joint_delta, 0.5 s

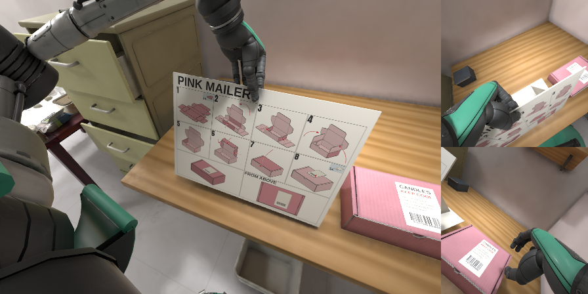R joints 17 55 1 118 68 -60 3, 519 -262 192, 23 24 -94, 88 36 31, 40, tips 15 19 124, 23 75 126, 6 74 125, -10 40 66, -21 39 60. L joints 112 69 -85 113 100 -81 59, 454 202 298, -30 -37 -88, -94 -7 34, 0, tips 13 -38 124, 18 -50 125, 4 -50 125, -12 -48 121, -27 -49 110. Torso joints 251. Base. Head 35 39. Camera 121 49 506, 56 44 -70, 57 -82 -7

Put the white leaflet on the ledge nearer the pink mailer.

R499500500499501500499501t500500500i500499500m500500500r500500500l500500500 L496490501496501504500500t503473488i501516494m501506497r500503499l499499500 B500500500
